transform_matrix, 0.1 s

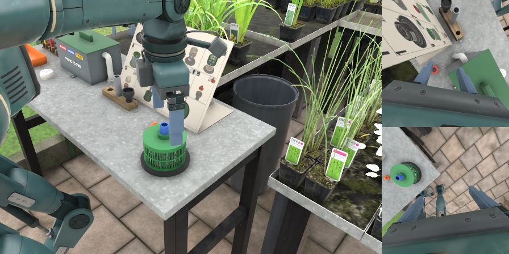R 396 -273 1077, 0 0 -100, 0 -100 0, 110. L 432 493 968, -11 -34 -94, -96 29 1, 58. Base. Camera 275 -745 1409, 27 77 -58, 95 -32 2
right matrix: 1.000 0.000 0.001 0.396 0.000 -1.000 0.000 -0.273 0.001 0.000 -1.000 1.077; gripper: 0.110
left matrix: -0.268 -0.957 -0.108 0.432 -0.897 0.289 -0.335 0.493 0.352 0.007 -0.936 0.968; gripper: 0.058
base: 0.000 0.000 0.000

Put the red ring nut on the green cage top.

right matrix: 1.000 0.000 0.000 0.397 0.000 -1.000 0.000 -0.273 0.000 0.000 -1.000 1.077
left matrix: -0.245 -0.965 -0.096 0.466 -0.899 0.263 -0.349 0.513 0.362 0.000 -0.932 0.949
